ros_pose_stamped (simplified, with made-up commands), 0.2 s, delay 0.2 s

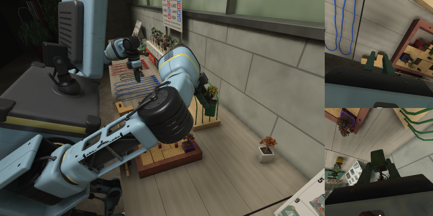R 604 -96 237, 41 -33 -85, 63 78 0, 42. L 407 360 190, 0 -2 -100, 12 -99 2, 23. Base. Camera 293 -581 601, 21 80 -56, 95 -31 -8
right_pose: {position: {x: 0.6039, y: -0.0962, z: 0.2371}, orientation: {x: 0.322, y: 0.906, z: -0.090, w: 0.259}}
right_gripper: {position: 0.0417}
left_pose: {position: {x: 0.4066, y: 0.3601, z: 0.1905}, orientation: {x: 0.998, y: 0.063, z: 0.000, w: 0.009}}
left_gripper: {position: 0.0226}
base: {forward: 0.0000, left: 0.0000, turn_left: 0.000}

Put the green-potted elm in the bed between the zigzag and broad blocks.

right_pose: {position: {x: 0.5113, y: -0.0643, z: 0.2480}, orientation: {x: 0.485, y: 0.829, z: -0.140, w: 0.241}}
right_gripper: {position: 0.0317}
left_pose: {position: {x: 0.4065, y: 0.3603, z: 0.1902}, orientation: {x: 0.998, y: 0.063, z: 0.000, w: 0.009}}
base: {forward: -0.0002, left: 0.0002, turn_left: 0.000}
